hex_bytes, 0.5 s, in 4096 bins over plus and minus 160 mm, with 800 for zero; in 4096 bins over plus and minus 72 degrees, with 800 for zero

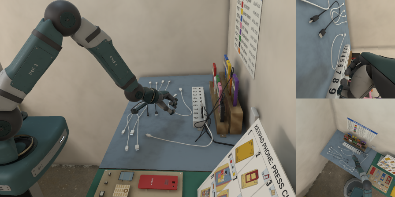R 66 536 894, 66 74 -12, 31 -13 94, 4, tips 17 33 107, 18 61 108, 7 43 74. Base. Camera 606, -5 46 89, 99 11 0

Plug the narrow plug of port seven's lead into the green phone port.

A783836C1963A86A4EF50800800800800800800800800800800800800
